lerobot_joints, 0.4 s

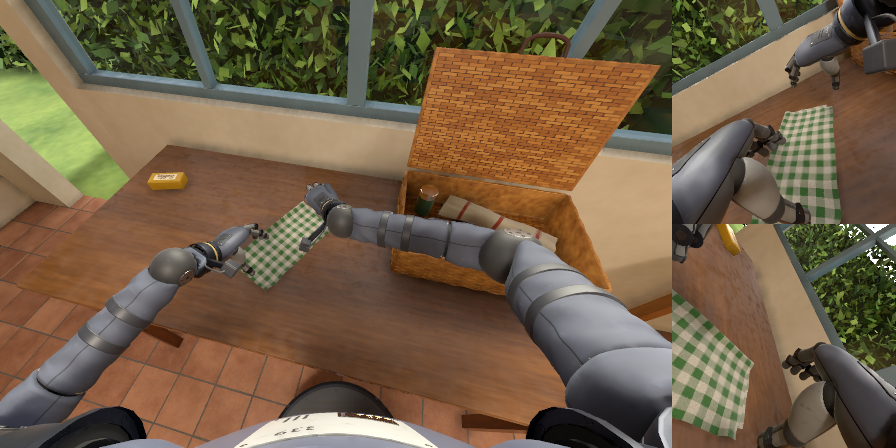R joints 59 15 -88 82 1 -49 51, 634 46 111, 49 -9 -87, 70 63 33, 84, tips 15 -2 125, 21 97 126, 4 97 126, -13 96 123, -28 96 107. L joints -2 45 -18 119 34 -47 27, 477 207 110, 16 -28 -95, -95 20 -22, 85, tips 15 2 125, 21 -98 126, 4 -97 126, -12 -94 122, -28 -96 106. Torso joints 780. Base. Head 0 52. Camera 126 1 685, 62 0 -79, 0 -100 0
{"right_j1.pos": 58.6, "right_j2.pos": 15.3, "right_j3.pos": -87.7, "right_j4.pos": 82.2, "right_j5.pos": 1.2, "right_j6.pos": -48.7, "right_j7.pos": 51.2, "right_grip.pos": 88, "right_thumb_x.pos": 15.1, "right_thumb_y.pos": -2.4, "right_thumb_z.pos": 124.8, "right_index_x.pos": 21.2, "right_index_y.pos": 97.0, "right_index_z.pos": 126.2, "right_middle_x.pos": 3.7, "right_middle_y.pos": 96.7, "right_middle_z.pos": 125.9, "right_ring_x.pos": -12.7, "right_ring_y.pos": 95.5, "right_ring_z.pos": 122.6, "right_little_x.pos": -27.8, "right_little_y.pos": 96.0, "right_little_z.pos": 106.5, "left_j1.pos": -1.6, "left_j2.pos": 44.6, "left_j3.pos": -18.1, "left_j4.pos": 119.4, "left_j5.pos": 34.5, "left_j6.pos": -46.9, "left_j7.pos": 26.7, "left_grip.pos": 88, "left_thumb_x.pos": 15.2, "left_thumb_y.pos": 2.4, "left_thumb_z.pos": 124.8, "left_index_x.pos": 20.8, "left_index_y.pos": -97.6, "left_index_z.pos": 126.3, "left_middle_x.pos": 4.1, "left_middle_y.pos": -96.7, "left_middle_z.pos": 125.8, "left_ring_x.pos": -12.3, "left_ring_y.pos": -94.0, "left_ring_z.pos": 122.0, "left_little_x.pos": -27.7, "left_little_y.pos": -96.3, "left_little_z.pos": 106.4, "t1.pos": 780.2, "forward.pos": 0.0, "left.pos": 0.0, "turn_left.pos": 0.0, "pan.pos": 0.1, "tilt.pos": 52.0}

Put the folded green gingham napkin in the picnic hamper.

{"right_j1.pos": 53.4, "right_j2.pos": 12.2, "right_j3.pos": -82.2, "right_j4.pos": 83.7, "right_j5.pos": -1.8, "right_j6.pos": -59.2, "right_j7.pos": 60.3, "right_grip.pos": 99, "right_thumb_x.pos": 15.1, "right_thumb_y.pos": -8.1, "right_thumb_z.pos": 124.6, "right_index_x.pos": 21.1, "right_index_y.pos": 101.8, "right_index_z.pos": 125.3, "right_middle_x.pos": 3.8, "right_middle_y.pos": 101.7, "right_middle_z.pos": 125.6, "right_ring_x.pos": -12.7, "right_ring_y.pos": 102.6, "right_ring_z.pos": 121.3, "right_little_x.pos": -27.8, "right_little_y.pos": 101.4, "right_little_z.pos": 103.7, "left_j1.pos": 9.0, "left_j2.pos": 46.8, "left_j3.pos": -24.2, "left_j4.pos": 110.9, "left_j5.pos": 47.1, "left_j6.pos": -46.0, "left_j7.pos": 16.3, "left_grip.pos": 98, "left_thumb_x.pos": 14.7, "left_thumb_y.pos": 8.1, "left_thumb_z.pos": 124.7, "left_index_x.pos": 20.7, "left_index_y.pos": -101.4, "left_index_z.pos": 125.2, "left_middle_x.pos": 4.2, "left_middle_y.pos": -101.5, "left_middle_z.pos": 125.2, "left_ring_x.pos": -12.4, "left_ring_y.pos": -102.2, "left_ring_z.pos": 121.5, "left_little_x.pos": -27.7, "left_little_y.pos": -100.7, "left_little_z.pos": 104.0, "t1.pos": 780.2, "forward.pos": 0.0, "left.pos": 0.0, "turn_left.pos": 0.0, "pan.pos": 0.0, "tilt.pos": 52.0}
